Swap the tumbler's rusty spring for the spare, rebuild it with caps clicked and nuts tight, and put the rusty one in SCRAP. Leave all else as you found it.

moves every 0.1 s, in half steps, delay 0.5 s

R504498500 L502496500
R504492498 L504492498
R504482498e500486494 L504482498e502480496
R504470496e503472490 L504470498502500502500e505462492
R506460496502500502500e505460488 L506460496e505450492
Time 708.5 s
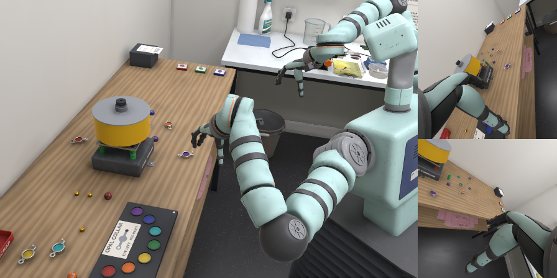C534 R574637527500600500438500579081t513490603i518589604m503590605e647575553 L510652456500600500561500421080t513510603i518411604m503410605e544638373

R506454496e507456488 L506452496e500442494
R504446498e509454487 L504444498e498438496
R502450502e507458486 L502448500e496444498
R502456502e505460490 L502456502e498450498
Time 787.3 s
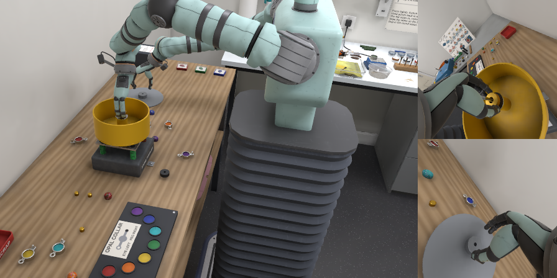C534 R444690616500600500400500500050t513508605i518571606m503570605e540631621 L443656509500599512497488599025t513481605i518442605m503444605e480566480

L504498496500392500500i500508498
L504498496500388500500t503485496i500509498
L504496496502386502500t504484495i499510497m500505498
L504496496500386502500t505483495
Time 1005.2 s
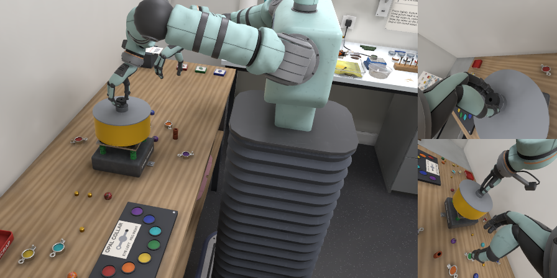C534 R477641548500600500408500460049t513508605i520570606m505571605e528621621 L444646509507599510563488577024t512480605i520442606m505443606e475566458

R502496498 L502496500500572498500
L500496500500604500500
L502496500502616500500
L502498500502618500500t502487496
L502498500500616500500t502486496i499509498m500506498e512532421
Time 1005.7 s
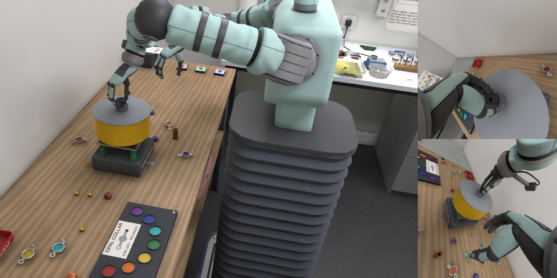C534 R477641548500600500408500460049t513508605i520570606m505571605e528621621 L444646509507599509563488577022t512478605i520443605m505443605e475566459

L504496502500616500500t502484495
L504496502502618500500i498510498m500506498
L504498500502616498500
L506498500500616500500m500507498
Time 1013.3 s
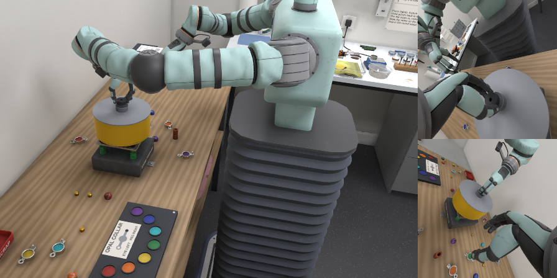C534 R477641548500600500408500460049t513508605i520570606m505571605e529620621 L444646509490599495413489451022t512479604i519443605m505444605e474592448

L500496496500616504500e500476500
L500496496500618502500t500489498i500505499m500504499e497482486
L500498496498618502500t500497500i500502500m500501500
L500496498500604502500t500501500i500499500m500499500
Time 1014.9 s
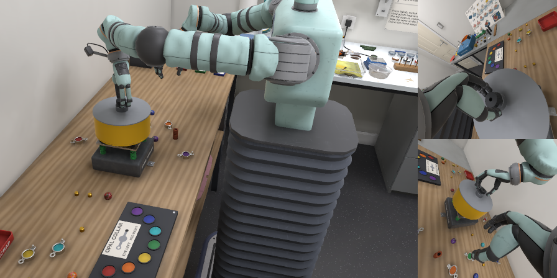C534 R477641548500600500408500460049t513508605i520570606m505571605e529620621 L444646509493599510441488580036t513486604i520437605m505437605e474584467

L502498498500386500500
L500496498500384502500
L500496500502384502500
L502498500502384502500e513474429
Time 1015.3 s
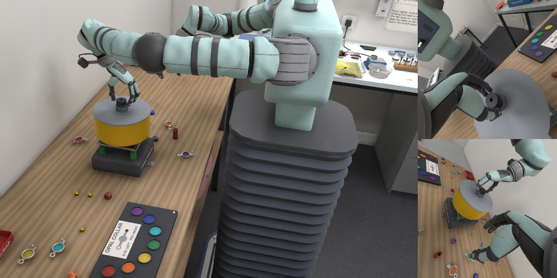C534 R477641548500600500408500460049t513508605i520570606m505571605e529620621 L444646510488599501401488505036t513485604i520436605m505436605e474589460

L500498498502386502500
L500496498502386502500
L502498500502388500500
L504496500502390500500
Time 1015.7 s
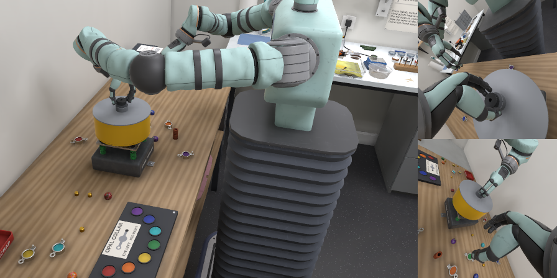C534 R477641548500600500408500460049t513508605i520570606m505571605e529621621 L444646509492599489435487425036t513485604i520436605m505436605e474591442

L504496500500390500500
L502496500500388500500
L500496500500386502500
L500496498500384502500t500498500i500503500m500501501
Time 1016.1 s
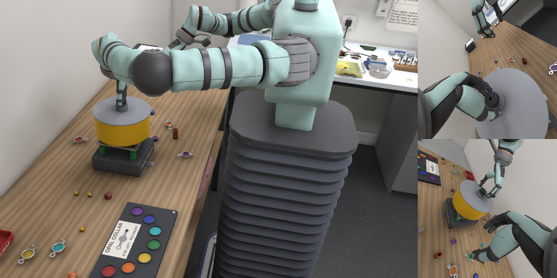C534 R477641548500600500408500460049t513508605i520570606m505571605e529620621 L443646509502599487517487402036t513485604i520436605m505436605e477582429

L500496498500382502500t500495500i500505500m500504500e492468584
L502498498498382500500i500505500m500505500
L504496498498384500500t500495500i500506500m500505500
L504496498498390500500t500496500i500506500m500505500
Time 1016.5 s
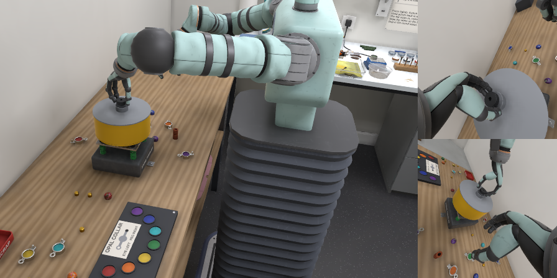C534 R477641548500600500408500460049t513508605i520570606m505571605e529620621 L444646509511599493584487448036t513485604i520436605m505436605e477573432

L504496498498428500500t500499500i500506500m500505500
L504496498498472500500t500501500i500500499m500505500
Lt501494499i499504499m500502499
Lt502487497i499507498m500504498
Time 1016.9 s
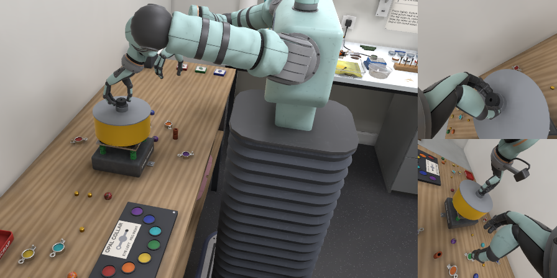C534 R477641548500600500408500460049t513508605i520570606m505571605e529620621 L443646509512599505593487533029t513482604i520440606m505440605e475566449

Lt502481495i499509498m500507497
hold
L502496498500522500500i498510497m500507497
L502498500500570500500
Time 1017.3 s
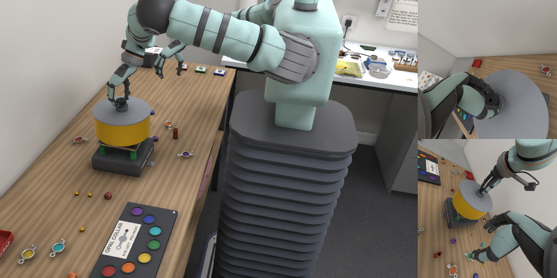C534 R477641548500600500408500460049t513508605i520570606m505571605e529620621 L443646509507599510563488577025t512481605i520444606m505443606e476563461

L502498500500604500500
L502498500500614498500
L502498500500616498500
L504496500502616500500e508534416
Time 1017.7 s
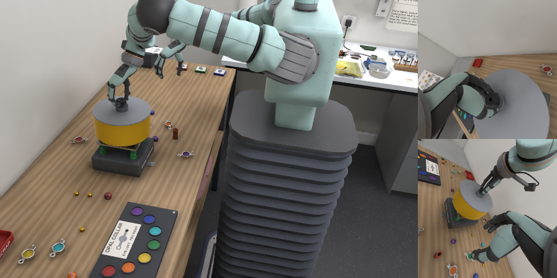C534 R477641548500600500408500460049t513508605i520570606m505571605e529620621 L444646509508599509563488577022t512479604i521444606m505444605e476563461

L504498500502616500500
L504498500500614498500
L506496500500612498500
L506498500502610498500
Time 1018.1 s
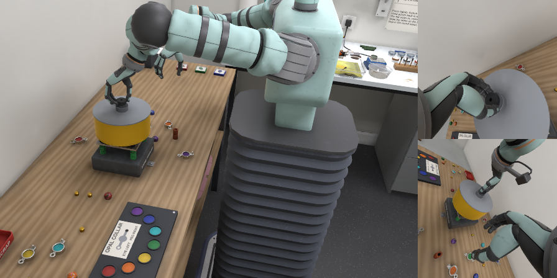C534 R477641548500600500408500460049t513508605i520570606m505571605e529620621 L443646509512599502597488520022t512479604i520444605m505444605e475568446

L504498500502610498500
L504498498502612498500
L506498498500616498500
L506498498500618500500
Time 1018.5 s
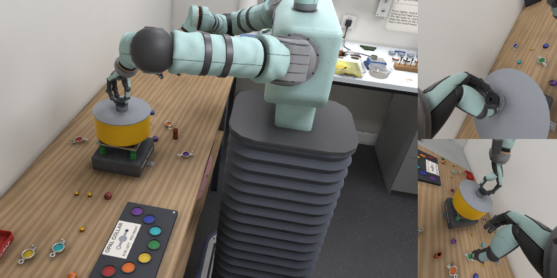C534 R477641548500600500408500460049t513508605i520570606m505571605e529621621 L443646509510599491577487437022t513478604i520443606m505444605e477574431

L506498498500618500500
L506498498500618500500
L506498498500618500500e491504596
L506498496498616500500
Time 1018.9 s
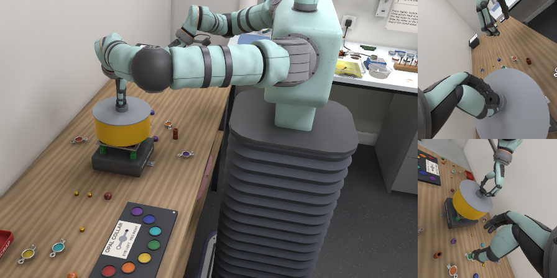C534 R477641548500600500408500460049t513508605i520570606m505571605e529621621 L443646509500599487504487401022t513478604i520443606m505444605e477584430

L504496496498616502500
L504496496500616502500
L504496496498616502500
L502496496498616504500e505492538
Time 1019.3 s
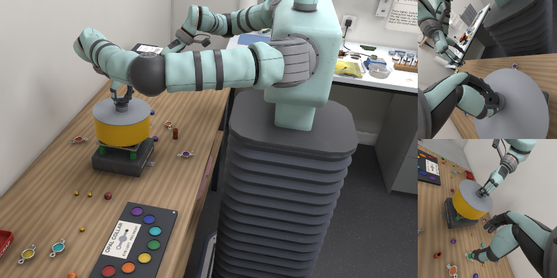C534 R477641548500600500408500460049t513508605i520570606m505571605e529621621 L444646509491599492424488436022t512478604i520444605m505444605e474591444

L502496496500616504500e499482520
L500496496500618502500e498478502
L500496498498618502500t500489498i500507499m500504499e497486486
L500498498498616502500t500497500i500502500m500501500
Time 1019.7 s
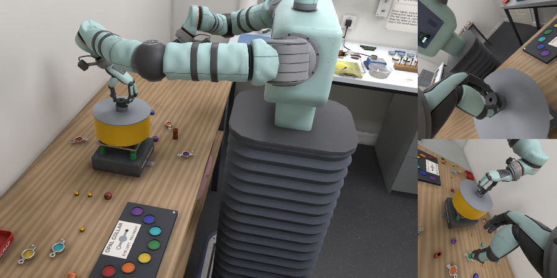C534 R477641548500600500408500460049t513508605i520570606m505571605e529620621 L444646509489599504402489518022t513479604i520444605m505445605e474591461

L500496498500600502500t500501500i499500500m500499500
L500496498502556502500t500502500i499499500m500499500
L500498500500502502500t499502500i500499500m500498500
L502498500500444502500t500503500i500498500m500497500
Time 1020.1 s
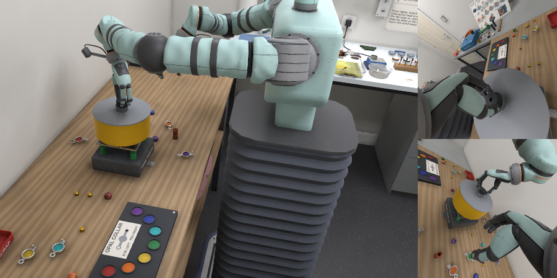C534 R477641548500600500408500460049t513508605i520570606m505571605e529621621 L444646509495599512453487587022t514479604i520444605m505445605e474588465

L504498500500402502500t500505500i500494500m500493500
L504496500500386500500t500504500i500495499
L504494500500384500500t499502500
L504494498500384502500
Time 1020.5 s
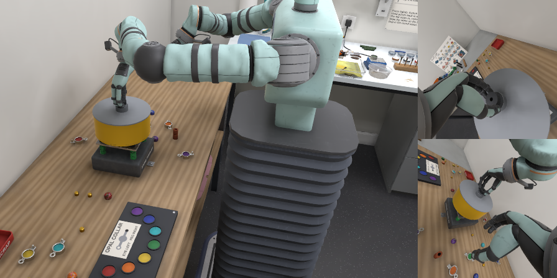C534 R477641548500600500408500460049t513508605i520570606m505571605e529621621 L444646509503599512520487597025t514481605i520442606m505444605e474592458

L504496496500384502500i500499500
L502498498502384500500e496530468
L502498498502386500500e494550445
L502498496500384500500
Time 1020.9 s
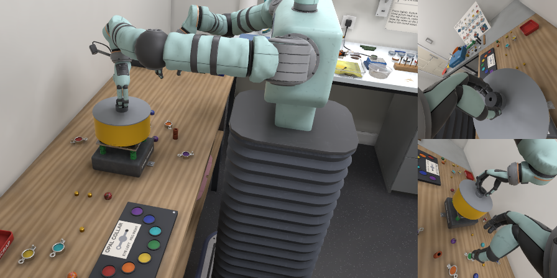C534 R477641548500600500408500460049t513508605i520570606m505571605e528621621 L444647509495599511459488590035t513485605i520437606m505438605e474585466

L502498498500384500500
L500496500502386500500
L502498500502386500500
L502498498502384500500
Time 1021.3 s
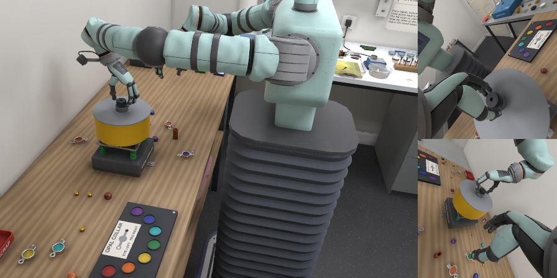C534 R477641548500600500408500460049t513508605i520570606m505571605e529621621 L444646510488599503404487524036t513485605i520436605m505436605e474586463

L500498498500384502500
L500498498500386502500
L502496500502386502500
L502496500502388502500
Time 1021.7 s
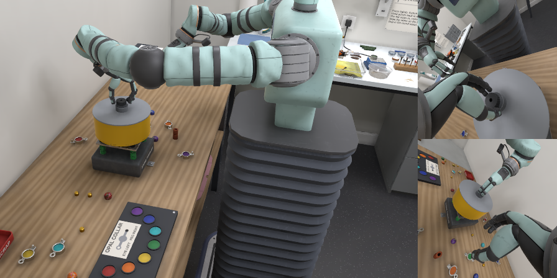C534 R477641548500600500408500460049t513508605i520570606m505571605e529621621 L444646509490599492421487440037t513485605i520436605m505436605e474590446

L502496500502390500500
L502496500502388500500
L502496500500388500500
L500496500500386500500
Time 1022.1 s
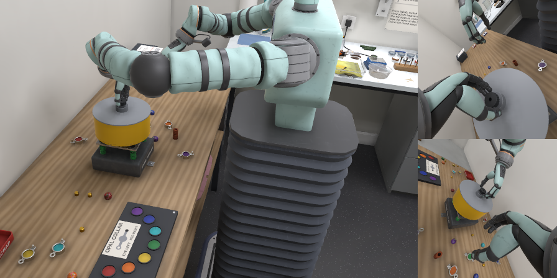C534 R477641548500600500408500460049t513508605i520570606m505571605e529621621 L443646509500599486497486401037t513485605i520436605m505436605e477585431

L500496498500384502500t500496500i500502500m500502500
L502496498500382502500t500494500i500505500m500505500
L502496498498382502500t500494500
L504496498498382500500t500495500i500505500m500505500
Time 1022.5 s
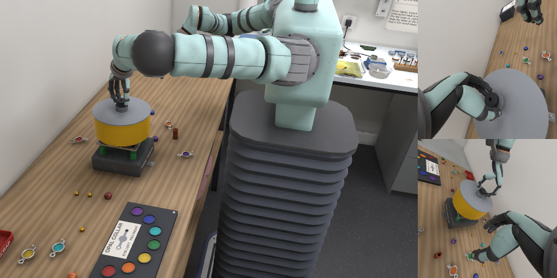C534 R477641548500600500408500460049t513508605i520570606m505571605e529621621 L444646509510599491573487433037t513485605i520436605m505436605e477573431

L504496498498390500500t500495500i500505500m500505500
L504496498498432500500t500500499i500505500m501500500
Lt501496499i500501500m500501500
Lt502490497i499503499m500504498
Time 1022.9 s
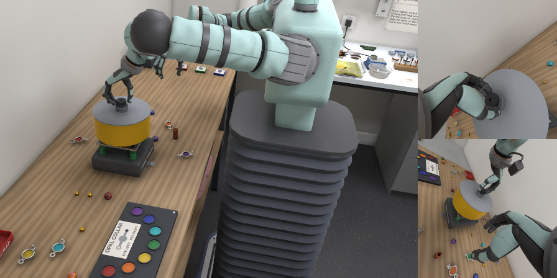C534 R477641548500600500408500460049t513508605i520570606m505571605e529621621 L444646509513599503598487513032t513482605i520438605m505438605e475568444

Lt503484496i499506498m499508497
Lt503488497i499505498m500506498
hold
L502498498500526500500t502488497i499506499
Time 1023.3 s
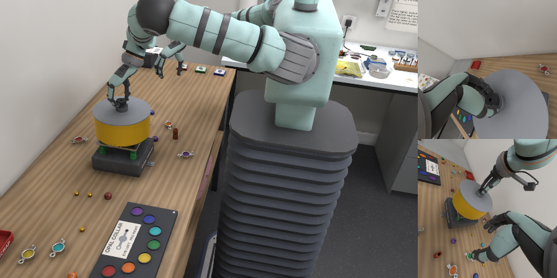C534 R477641548500600500408500460049t513508605i520570606m505571605e529621621 L443646509507599510564488576025t511480605i520443606m505442606e476564460

L500498500500572500500
L500498500500604500500t501487497
L502498500500616500500
L502498500500616498500t501486496i499507498m500506498e502528412
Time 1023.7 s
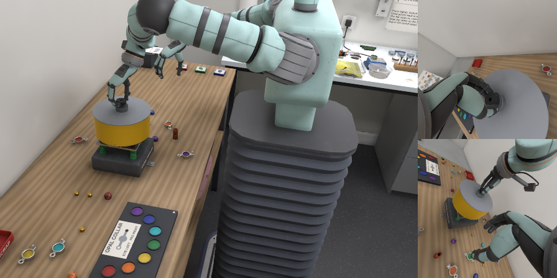C534 R477641548500600500408500460049t513508605i520570606m505571605e529621621 L444646509508599510563488577023t512478604i520443605m505443605e476564461

L502498500500616498500t501484496i499509498m500507498
L504498502502616500500
L504498502502614500500
L504498500500612498500
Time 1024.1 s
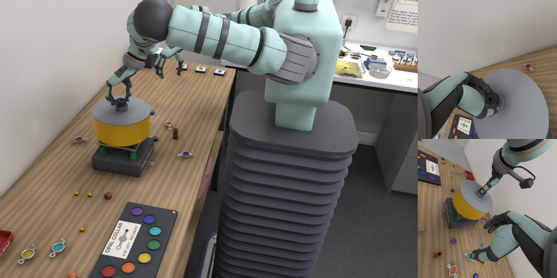C534 R477641548500600500408500460049t513508605i520570606m505571605e529621621 L444646509511599504591488539022t513478604i520442605m505443605e475566451

L504498500500610500500
L504498500500612500500
L504498500500614500500
L506498500500616500500
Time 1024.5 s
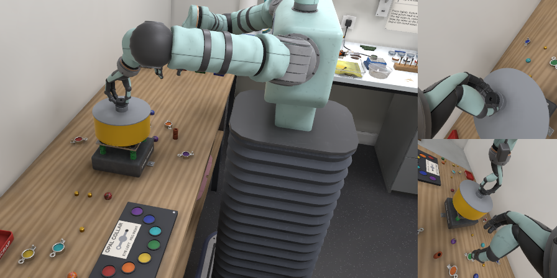C534 R477641548500600500408500460049t513508605i520570606m505571605e529621621 L444646509511599494588487454022t513477604i520442605m505443605e477573433

L506498500500618500500
L506498500500618500500
L508498499500618500500
L508498497500618500500e491504594
